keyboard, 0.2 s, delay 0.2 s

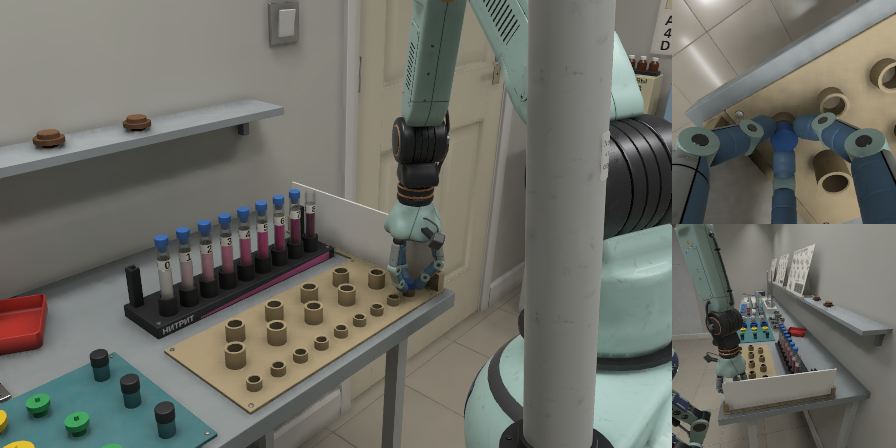R 133 518 950, 0 100 0, -98 0 22, 18, tips 0 -16 147, 14 8 148, -15 9 147. Base. Camera 546, 0 40 92, 100 -1 0

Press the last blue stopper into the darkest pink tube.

> a1 r12 w1 x17 thumb 0 2 -1 index -3 -2 -1 middle 2 -1 -1
